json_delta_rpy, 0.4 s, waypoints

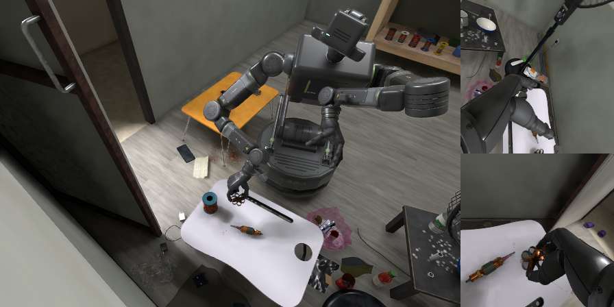R 560 -263 416, 23 12 -97, 48 -88 0, 32, tips 15 13 124, 16 76 125, 6 45 62, -10 42 56, -22 41 51. L 479 15 714, 77 -48 -41, -33 -86 38, 96, tips 15 12 123, 21 -106 124, 4 -106 125, -13 -107 122, -28 -104 102. Camera 1119 -167 1401, -62 -15 -77, -25 97 1

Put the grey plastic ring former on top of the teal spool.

{"right": {"position": {"x": -10.5, "y": -93.7, "z": -7.0}, "rotation": {"roll": 0.2, "pitch": 0.2, "yaw": -5.2}, "grip": 0.18, "thumb": {"thumb_x": 0.3, "thumb_y": 12.6, "thumb_z": -2.0}, "index": {"index_x": 1.2, "index_y": -13.0, "index_z": -2.1}, "middle": {"middle_x": 0.0, "middle_y": 0.0, "middle_z": -0.1}, "ring": {"ring_x": -0.5, "ring_y": -0.5, "ring_z": 0.5}, "little": {"little_x": 0.7, "little_y": -0.9, "little_z": 0.7}}, "left": {"position": {"x": 0.1, "y": 0.1, "z": -0.2}}}
